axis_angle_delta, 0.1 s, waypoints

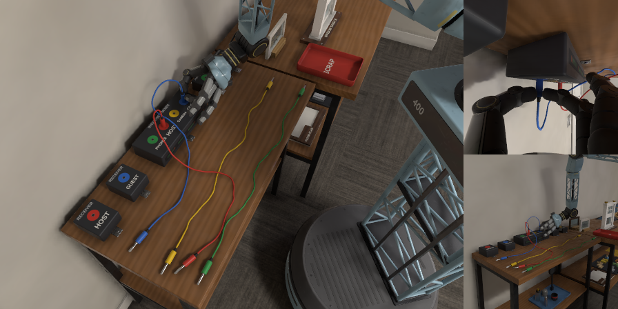R 624 -482 76, 85 26 -46, -29 96 0, 8, tips 0 -19 158, 30 94 176, 0 13 161, -30 94 176. Base. Camera 641 334 856, -12 -58 -81, -98 21 0

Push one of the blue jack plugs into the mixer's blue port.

position: -2.9 -0.3 3.5; rotation: -0.10 -0.94 -0.31 0.3; gripper: 1.6; thumb: 0.0 -0.5 0.0; index: 0.0 0.4 -0.2; middle: 0.0 0.5 0.0; ring: 0.0 0.4 -0.2
base: 0.0 0.0 0.0
